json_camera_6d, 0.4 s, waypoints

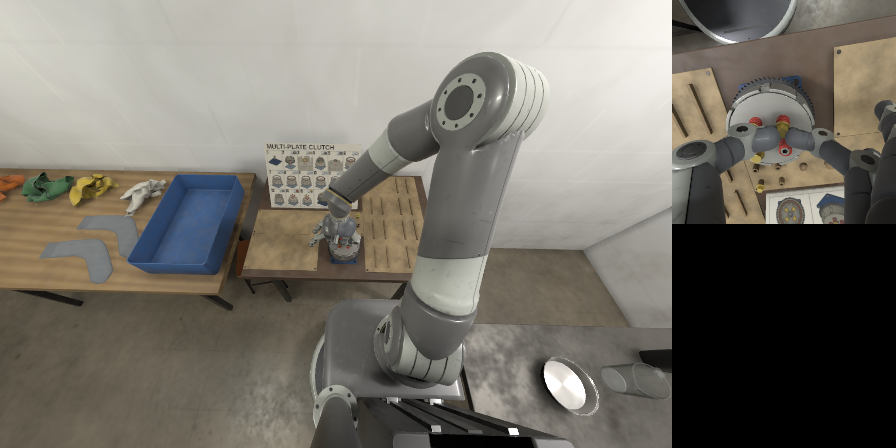R 12 71 863, 0 55 84, -97 -19 13, 4, tips 0 -16 159, 30 103 172, 0 11 161, -30 105 172. Camera 874, 0 -55 -84
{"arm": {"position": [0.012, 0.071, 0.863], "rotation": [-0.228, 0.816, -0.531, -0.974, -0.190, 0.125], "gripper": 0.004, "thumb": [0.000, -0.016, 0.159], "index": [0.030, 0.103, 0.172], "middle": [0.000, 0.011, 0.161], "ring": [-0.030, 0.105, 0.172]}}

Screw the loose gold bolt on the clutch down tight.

{"arm": {"position": [0.013, 0.070, 0.864], "rotation": [-0.900, 0.364, -0.238, -0.435, -0.753, 0.493], "gripper": 0.000, "thumb": [0.000, -0.013, 0.157], "index": [0.030, 0.101, 0.173], "middle": [0.000, 0.005, 0.158], "ring": [-0.030, 0.101, 0.173]}}
